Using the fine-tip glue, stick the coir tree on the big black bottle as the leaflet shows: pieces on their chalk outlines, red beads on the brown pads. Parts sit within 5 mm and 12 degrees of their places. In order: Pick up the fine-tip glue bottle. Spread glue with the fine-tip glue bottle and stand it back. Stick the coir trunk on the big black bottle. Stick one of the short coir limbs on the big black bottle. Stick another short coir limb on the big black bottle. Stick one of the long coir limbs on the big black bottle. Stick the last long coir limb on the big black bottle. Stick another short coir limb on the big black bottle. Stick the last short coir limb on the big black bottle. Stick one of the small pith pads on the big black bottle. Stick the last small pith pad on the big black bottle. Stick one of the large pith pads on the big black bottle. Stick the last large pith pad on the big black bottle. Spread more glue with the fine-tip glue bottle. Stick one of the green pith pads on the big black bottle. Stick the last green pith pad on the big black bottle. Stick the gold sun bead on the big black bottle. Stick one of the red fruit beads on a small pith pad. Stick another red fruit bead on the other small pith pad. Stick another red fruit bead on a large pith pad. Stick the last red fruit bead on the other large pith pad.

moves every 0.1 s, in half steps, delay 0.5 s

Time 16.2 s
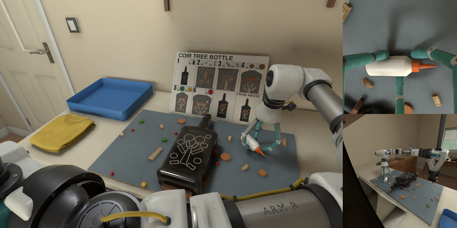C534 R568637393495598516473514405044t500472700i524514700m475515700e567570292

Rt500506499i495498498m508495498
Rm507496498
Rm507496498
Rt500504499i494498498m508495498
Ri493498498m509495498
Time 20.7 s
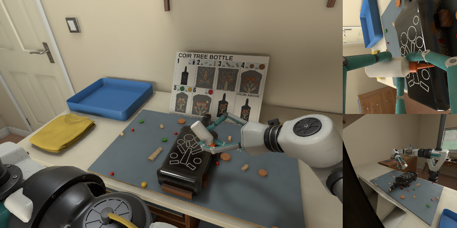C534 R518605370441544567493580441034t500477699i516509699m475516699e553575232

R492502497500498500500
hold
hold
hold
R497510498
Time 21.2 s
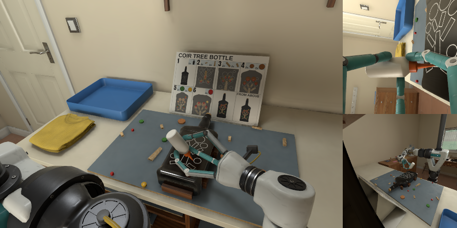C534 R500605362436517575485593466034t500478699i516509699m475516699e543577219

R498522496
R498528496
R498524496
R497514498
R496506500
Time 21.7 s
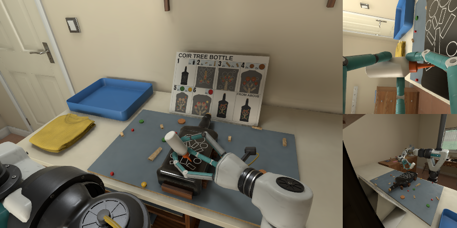C534 R500606362435517574485593466034t500478699i516509699m475516699e543577219

R489492502
R476484508m513493496
R442484525
R414490535e530518535
R423502532e528524534
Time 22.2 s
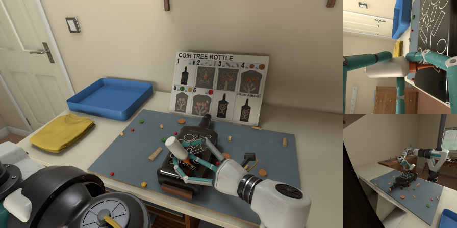C534 R500611361435517574485593466034t500478699i516509699m475516699e543577219

R454510516
R483512504
R496506500
R503492502
R513484509
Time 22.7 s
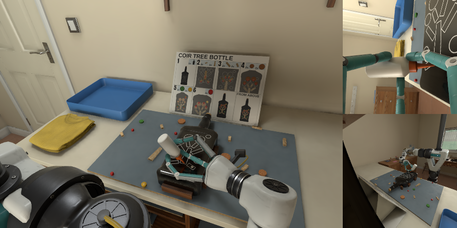C534 R490609365435517574485593465034t500478699i516509699m475516699e548579225

R542484527
R565490544
R558502539
R531510522
R507510504
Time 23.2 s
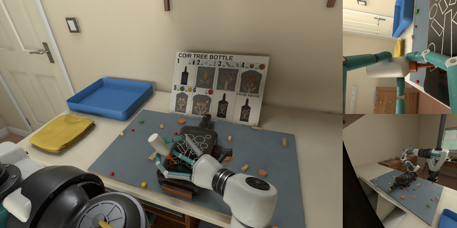C534 R487611367435517574485593466034t500478699i516509699m475516699e548580226

R498504499
R503492502
R513484506
R537484516
R557490527
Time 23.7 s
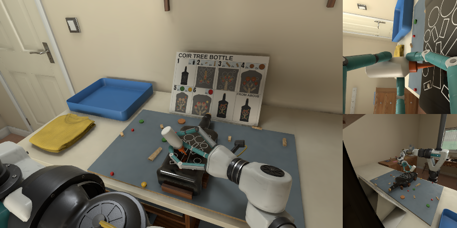C534 R497610373435517574485593465034t500478699i516509699m475516699e552579231

R550502525
R526510514
R507510504
R498504499
R496492502
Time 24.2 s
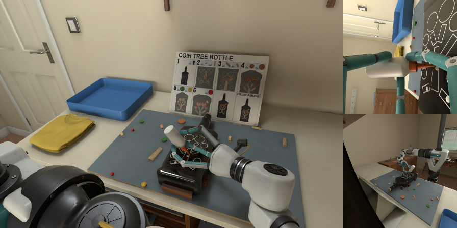C534 R501609375435517574485593465034t500478699i516509699m475516699e553579233

R495484511
R492484531
R490490548
R492504542
R494510525
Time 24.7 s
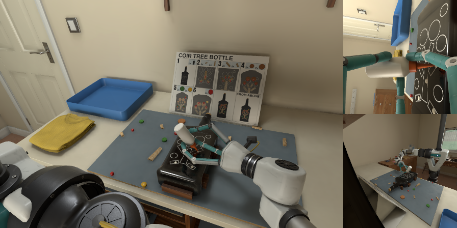C534 R506611377435517574485593465034t500478699i516509699m475516699e555579235

R496512507
R496504500
R493492500
R487482501
R471482508
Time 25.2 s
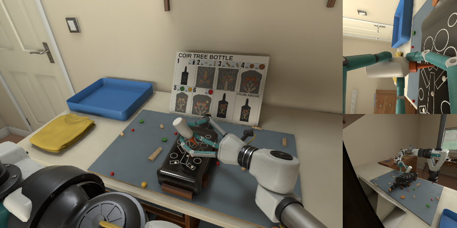C534 R505609384435517574485593465034t500477699i516509699m475516699e558578242

R456492513
R459504512
R477512507
hold
R497504498
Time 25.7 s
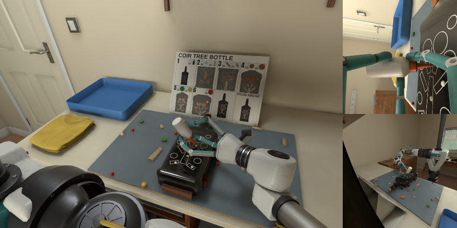C534 R504609385435517574485593466034t500478699i516509699m475516699e559578243

R493492496
R488484490
R470484476
R457490463
R461502468
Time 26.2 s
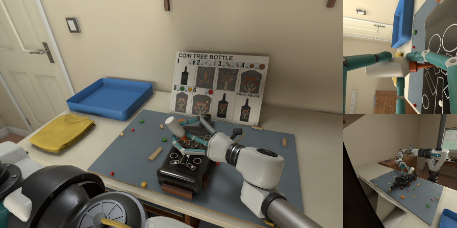C534 R499611387435517574485593466034t500478699i516509699m475516699e560578246

R477512481
hold
hold
R497486498
R496474500i491500498
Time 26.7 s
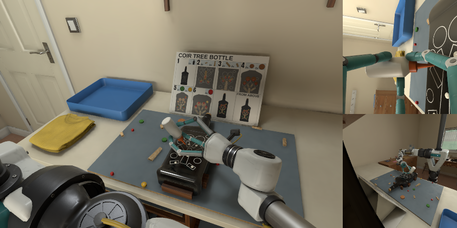C534 R494609383435517574485593466034t500478699i516509699m475516699e558578241

R497474501
hold
R498492499
hold
hold
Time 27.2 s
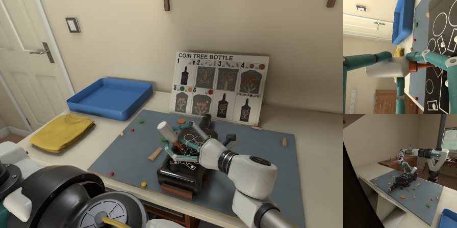C534 R493610381435517574485593466034t500478699i516509699m475516699e558579241

hold
R550502485
R595508470
R593516469
R551520480m513493497
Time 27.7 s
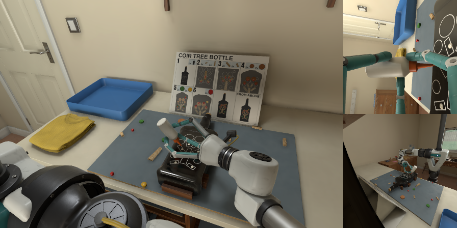C534 R493607381435517574485593465034t500478699i516509699m475516699e558578240

hold
R499506502
R495492504
R495482511
R491482532
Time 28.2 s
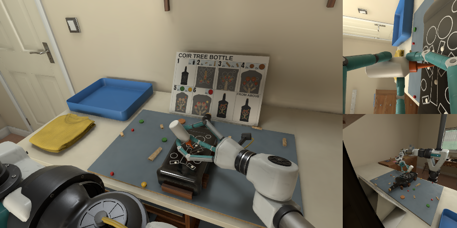C534 R505609378436517575485593466034t500478699i516509699m475516699e555578235

R490488548
R491502544
R494512525
R497514505
R497506501
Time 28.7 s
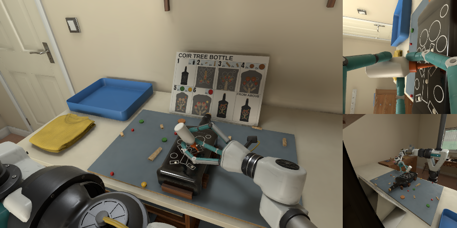C534 R507610378435517574485593465034t500478699i516509699m475516699e555578235

R491492504
R477482509
R444480524
R418488536
R426502531
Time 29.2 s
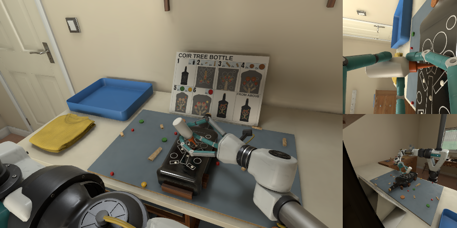C534 R505611385435517574485593465034t500478699i516509699m475516699e559578243

R456512517e512498526
R485512502
R497504498
R502492501
R509484508
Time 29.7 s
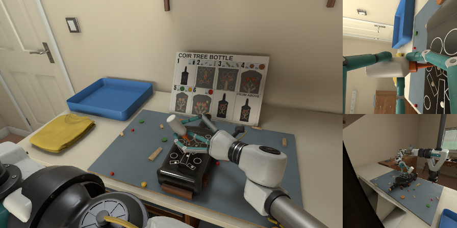C534 R499609388435517574485593466034t500478699i516509699m475516699e561578247

R529484521
R545490533
R542502531
R524510518
R505510503
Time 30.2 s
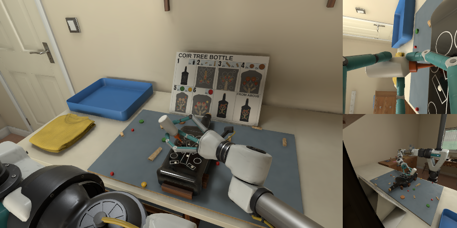C534 R494610390435517574485593465034t500478699i516509699m475516699e562578251

hold
R502494497
R513484494
R539484484
R559490478
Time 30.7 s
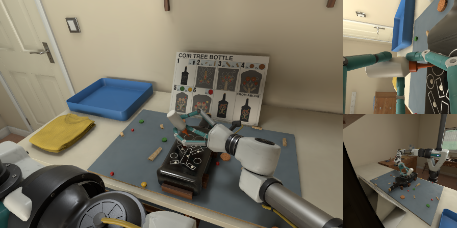C534 R501610395435517574485593465034t500478699i516509699m475516699e563577254

R552502478
R529510488
R508512495
R498504499
R498492496
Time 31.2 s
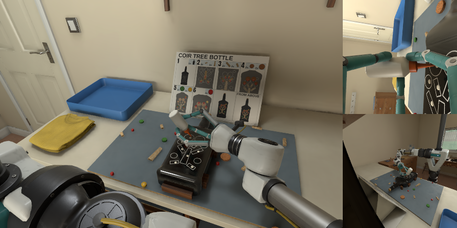C534 R505609394435517574485593465034t500478699i516509699m475516699e562577251

R500484486
R506484464
R512490444
R511502450
R505510470
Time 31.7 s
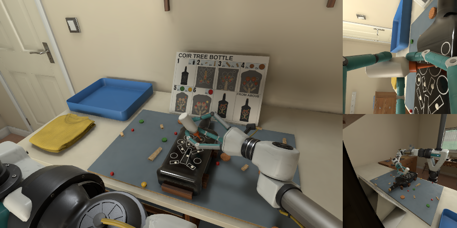C534 R511611392435517574485593466034t500478699i516509699m475516699e562577250

R500512493
R498504499
R497486501
R497472498
R496474500
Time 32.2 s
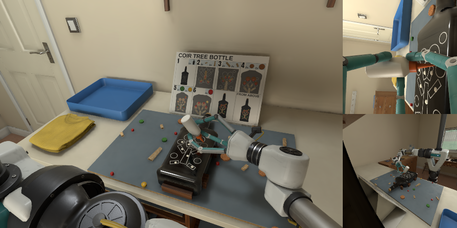C534 R513609384436517575485593466034t500478699i516509699m475516699e558578241

R497484498
hold
hold
R497496501
hold
